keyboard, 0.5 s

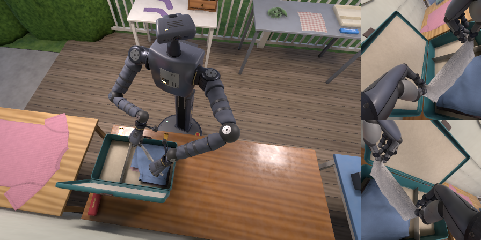R -264 1109 404, -2 100 -3, -52 -3 -86, 0, tips 15 34 124, 21 48 125, 3 46 125, -13 47 122, -28 49 109. L -145 1109 250, -3 100 -1, 93 3 36, 0, tips 15 -37 125, 22 -51 126, 8 -50 126, -13 -47 122, -28 -49 109. Base. Camera 1392, 0 88 47, 100 0 0

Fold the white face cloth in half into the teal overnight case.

B 35 -5 -17.3
